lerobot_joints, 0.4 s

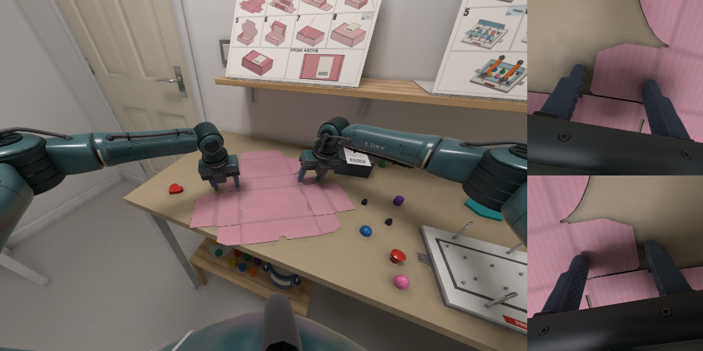R joints 91 26 -97 71 -92 69 -145, 612 -123 17, 24 12 -96, 20 -98 -7, 60. L joints 93 37 -99 92 80 -72 70, 552 162 17, 27 -3 -96, 21 -97 9, 60. Torso joints 249. Base. Camera 114 6 410, 79 6 -62, 7 -100 0
{"right_j1.pos": 91.0, "right_j2.pos": 25.7, "right_j3.pos": -97.2, "right_j4.pos": 70.9, "right_j5.pos": -92.0, "right_j6.pos": 69.2, "right_j7.pos": -144.9, "right_grip.pos": 55, "left_j1.pos": 93.2, "left_j2.pos": 36.9, "left_j3.pos": -99.5, "left_j4.pos": 92.0, "left_j5.pos": 80.1, "left_j6.pos": -72.4, "left_j7.pos": 70.1, "left_grip.pos": 55, "t1.pos": 249.3, "forward.pos": 0.0, "left.pos": 0.0, "turn_left.pos": 0.0}

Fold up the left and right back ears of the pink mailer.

{"right_j1.pos": 90.7, "right_j2.pos": 24.6, "right_j3.pos": -97.1, "right_j4.pos": 70.7, "right_j5.pos": -92.0, "right_j6.pos": 69.0, "right_j7.pos": -144.1, "right_grip.pos": 55, "left_j1.pos": 92.8, "left_j2.pos": 35.1, "left_j3.pos": -99.3, "left_j4.pos": 90.7, "left_j5.pos": 80.2, "left_j6.pos": -72.3, "left_j7.pos": 70.6, "left_grip.pos": 55, "t1.pos": 248.7, "forward.pos": 0.0, "left.pos": 0.0, "turn_left.pos": 0.0}
